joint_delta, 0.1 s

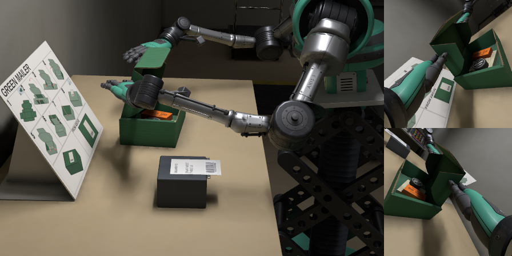R joints 41 31 -31 92 84 -53 -51, 577 -53 891, 27 41 -87, 30 82 48, 29, tips 55 104 74, 26 144 96, 4 153 102, -18 147 96, -40 122 86. L joints 24 45 -4 91 99 -62 -64, 556 270 888, 33 -35 -88, -44 77 -47, 28, tips 55 -104 75, 26 -144 96, 4 -151 106, -18 -145 97, -40 -123 85. Torso joints 230. Base. Camera 172 1639 1446, 14 -91 -39, -99 -16 2

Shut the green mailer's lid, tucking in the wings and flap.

R457514507540494531477500t501499500i502499501m500500500r500500500l500500499 L442499531538504525470501t501500500i501500501m500497496r500500500l500500499 B500500500
